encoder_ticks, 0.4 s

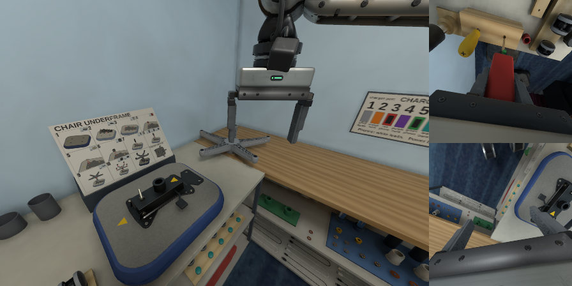R joints 134 25 -103 90 -50 97 -117, 395 -83 432, 0 0 -100, 0 100 0, 110. L joints 70 117 -74 89 -100 96 -66, 133 691 241, -28 22 -93, -63 -78 0, 42. Torso joints 386. Base. Head 2 27. Camera 132 3 549, 89 3 -46, 3 -100 0
3575,2332,878,3072,1475,3155,717,110,2842,3374,1201,3058,909,3143,1293,42,386,0,0,2048,2068,2357

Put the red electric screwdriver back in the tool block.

3575,2332,878,3073,1475,3155,717,110,2835,3367,1132,3064,914,3071,1320,32,387,0,0,2048,2068,2357
